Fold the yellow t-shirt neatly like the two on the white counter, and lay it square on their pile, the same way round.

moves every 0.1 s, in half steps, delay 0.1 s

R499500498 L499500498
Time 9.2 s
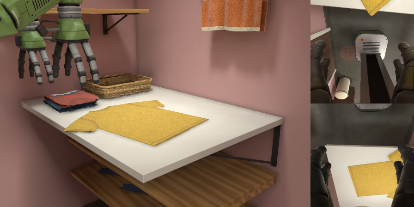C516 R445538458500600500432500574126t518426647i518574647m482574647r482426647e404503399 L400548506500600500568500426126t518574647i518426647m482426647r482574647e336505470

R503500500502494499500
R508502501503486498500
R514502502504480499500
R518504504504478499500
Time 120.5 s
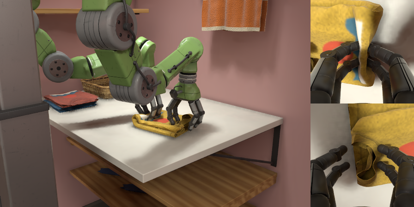C516 R525591510495600504421494560054t518465647i518536647m482538647r482466646e485542446 L494592533508600494422509562002t518508646i518491646m482490645r482510647e418539509

R510502490
R510502490i500498499m500492499
R510500490m500490499
R513500490i500497499m500489499
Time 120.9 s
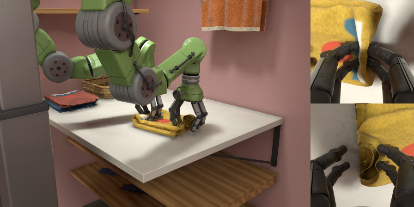C516 R527591508495600504421493560054t518465647i518535647m482541647r482466646e485542445 L494592533508600494422510562002t518508646i518491646m482490645r482510647e418539509

R513502490m500487499
R509502493i500498500m500490499
R507500492m500501500
R507500492i500500501m500504500
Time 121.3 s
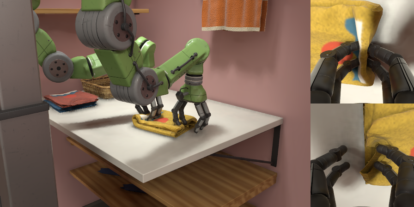C516 R529592507495600504421494561051t518465647i518533646m482529646r482466646e485542445 L494592533507600494422509562002t518508646i518491646m482491645r482510647e418539509

R505500493
R503500495i500501500m500503500
R502498496i500501500
hold
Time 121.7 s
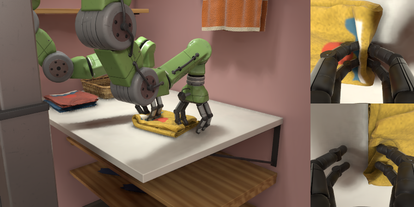C516 R531592506495600504421494561052t518465647i518534647m482534646r482466646e485542445 L494592533508600494422509562002t518508646i518491646m482491645r482510647e418539509

hold
hold
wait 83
R499498498503502498500
R500496497508502494500
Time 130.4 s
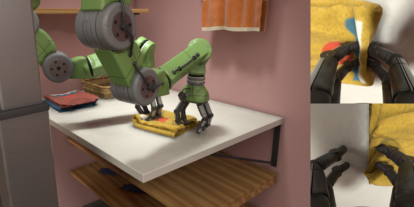C516 R531592506496600504421494561053t518465647i518534647m482535646r482466646e485542444 L494592533507600494422509562002t518508646i518491646m482491645r482510647e418539509

R499494496510500490500
R498494494510500490500
R496494495513502490500
R498494494514502489500
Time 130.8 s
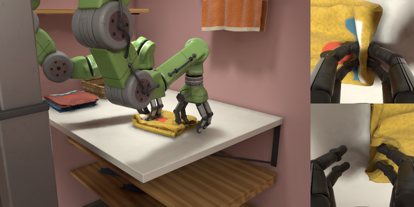C516 R531591505502599512421494561053t518465647i518534647m482535646r482466646e481543439 L494592533507600494422509562002t518508646i518491646m482491645r482510647e418539509

R498494494516500488500
R497494492514500486500
R495496491511502489500
R495498491511502491500
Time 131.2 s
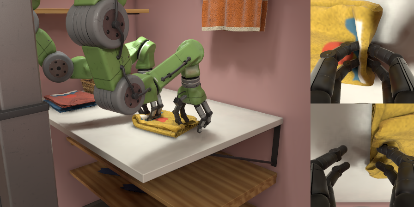C516 R531589504511597522421495561053t518465647i518534647m482535646r482466646e475544433 L494592533507600494422509562002t518508646i518491646m482491645r482510647e418539509

R495498491
R496498488
R494498487
R492500486
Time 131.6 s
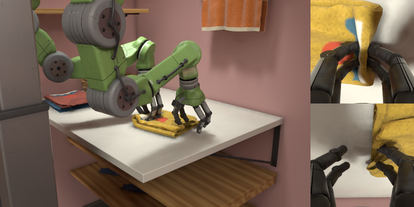C516 R530589502513596525421495561053t518465647i518534647m482535646r482466646e473544429 L494592533507600494422509562002t518508646i518491646m482491645r482510647e418539509

R492498486
R493498488
R494498487
R494500487
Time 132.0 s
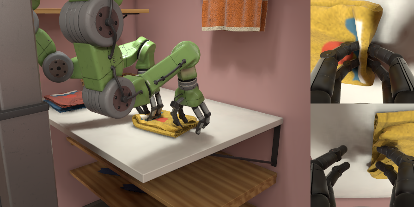C516 R529589499513596525421495561053t518465647i518534647m482535646r482466646e471544427 L494592533507600494422509562002t518508646i518491646m482491645r482510647e418539509

R494498489
R494498489
R494498489
R495500491
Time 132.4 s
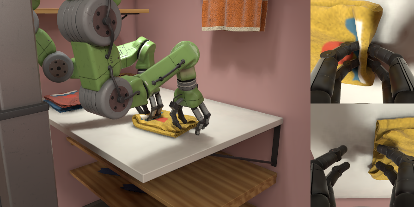C516 R528589497513596525421495561053t518465647i518534647m482535646r482466646e469544426 L494592533507600494422509562002t518508646i518491646m482491645r482510647e418539509

R495500494
R495498494
hold
hold
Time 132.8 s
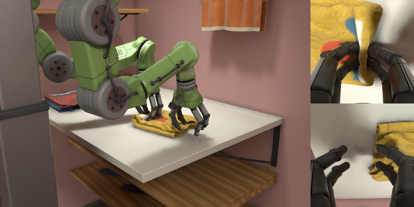C516 R528589496513596525421495561053t518465647i518534647m482535646r482466646e468544425 L494592533507600494422509562002t518508646i518491646m482491645r482510647e418539509

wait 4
R503498495t500496500i500505500m500504500r500495500
R508494491
R511492489t500496500m500504500
R511492489
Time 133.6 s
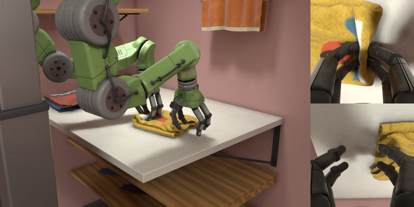C516 R530588494513596525421495561061t518461647i518539647m482538646r482462646e468544425 L494592533507600494422509562002t518508646i518491646m482491645r482510647e418539509

R511492489
R513492487
R512492486 L497500500
R513492484 L497498500
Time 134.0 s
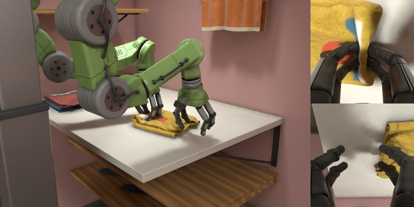C516 R532587492513596525421495561062t518461647i518539647m482539646r482462646e468544426 L494592533507600494422509562002t518508646i518491646m482491645r482510647e418539509

R513492484499500506500 L497496500
R514492482501500514500 L498494497
R515492480502500519500 L499496496
R515492480502500519500 L501498494
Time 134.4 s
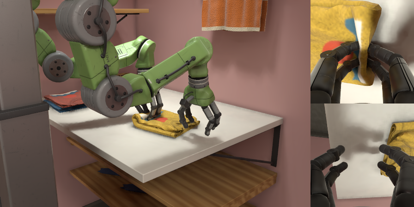C516 R535585488505597526422488561062t518461647i518539647m482539646r482462646e471543429 L494591533507600494422509562002t518508646i518491646m482491645r482510647e418539509

R514494479500500520500 L502500493
R514494479502500522500 L505500491
R513494477502500522500 L506500488500502500500
R513494477502500522500 L506500488
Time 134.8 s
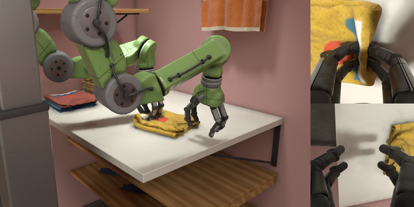C516 R538584484490596527425475561062t518461647i518539647m482539646r482462646e477542433 L495591531507600494422509562002t518508646i518491646m482491645r482510647e419539509

R514494476500500523500 L506500485
R514496476500498523500 L508500484500502500500
R516496478502498522500 L509500483
R516498478503500523500 L511500481500502500500
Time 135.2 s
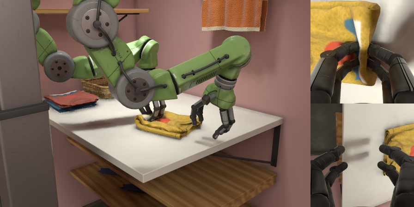C516 R541583479474593528429462560062t518461647i518539647m482539646r482462646e486540436 L497591529507600495423509563002t518508646i518491646m482491645r482510647e420539509

R516500478506502521500 L511500479
R516502475511502517500e529478498 L511500479500502500500e504502499
R516504472514502514500e516486498 L513500477e510498500
R518506471514502514500 L513498477500502500500
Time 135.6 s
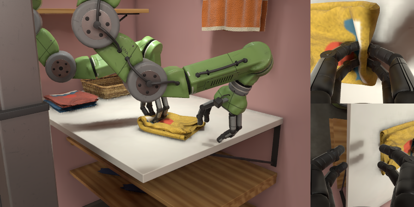C516 R544583475462586534436449558062t518461647i518539647m482539646r482462646e493536436 L500591524506600495423508564002t518508646i518491646m482491645r482510647e422539508

R517510474514502514500 L514500476499504498500
R517510476514502514500 L514500476
R514510479514502514500 L514500476500502500500
R512512480513504513500 L514500476500504500500
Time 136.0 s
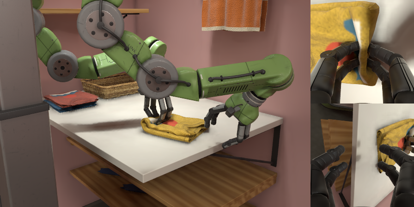C516 R548586470453576544444435552062t518461647i518539647m482539646r482462646e500534435 L504591519506600495425508565002t518508646i518491646m482491645r482510647e424539508

R508512484513504513500 L514500476
R504512489513502513500 L513500475
R501512494510502510500 L515500473498502501500
R499512498507500505500 L515500473498504501500
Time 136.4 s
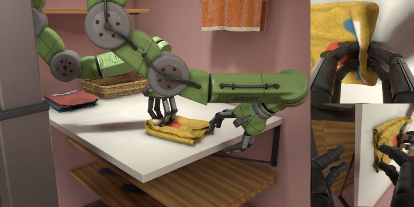C516 R549589468447568551451426547062t518461647i518539647m482539646r482462646e506533433 L507591513506600494426508567002t518508646i518491646m482491645r482510647e427538508

R496512501504500505500 L514500476
R494512502502500503500 L513500477499504498500
R492512503504500502500 L513500477
R492514506504500502500 L513500477500502500500
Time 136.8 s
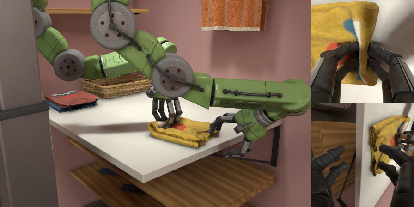C516 R549591468445565553453424545062t518461647i518539647m482539646r482462646e507534433 L510591509506600494427509568002t518508646i518491646m482491645r482510647e430538507

R492514506502500503500 L513500477500502500500
R492512506502500503500 L511500479500502500500
R491512507502500503500 L512498480
R492512509 L509500483500502500500
